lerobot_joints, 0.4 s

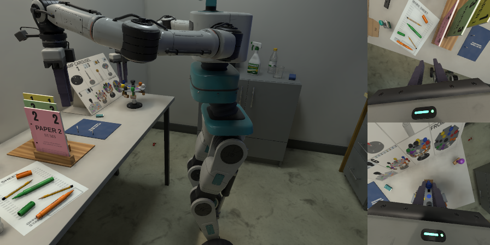R joints 93 57 -105 79 -86 78 -109, 518 -397 901, 0 0 -100, -76 -65 0, 21. L joints 96 41 -84 72 91 -101 44, 557 290 1038, 0 0 -100, 21 -98 0, 32. Torso joints 389. Base. Camera 222 1006 1313, -5 -89 -44, -100 5 2
{"right_j1.pos": 93.2, "right_j2.pos": 56.5, "right_j3.pos": -104.7, "right_j4.pos": 79.3, "right_j5.pos": -86.0, "right_j6.pos": 78.4, "right_j7.pos": -108.7, "right_grip.pos": 16, "left_j1.pos": 95.6, "left_j2.pos": 40.7, "left_j3.pos": -83.6, "left_j4.pos": 72.2, "left_j5.pos": 91.0, "left_j6.pos": -101.0, "left_j7.pos": 43.7, "left_grip.pos": 25, "t1.pos": 388.9, "forward.pos": 0.0, "left.pos": 0.0, "turn_left.pos": 0.0}

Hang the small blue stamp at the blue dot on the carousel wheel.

{"right_j1.pos": 93.3, "right_j2.pos": 58.4, "right_j3.pos": -104.9, "right_j4.pos": 85.0, "right_j5.pos": -87.2, "right_j6.pos": 78.0, "right_j7.pos": -104.8, "right_grip.pos": 10, "left_j1.pos": 95.6, "left_j2.pos": 40.7, "left_j3.pos": -83.6, "left_j4.pos": 72.2, "left_j5.pos": 91.0, "left_j6.pos": -101.0, "left_j7.pos": 43.7, "left_grip.pos": 25, "t1.pos": 388.9, "forward.pos": 0.1, "left.pos": 0.0, "turn_left.pos": 0.0}
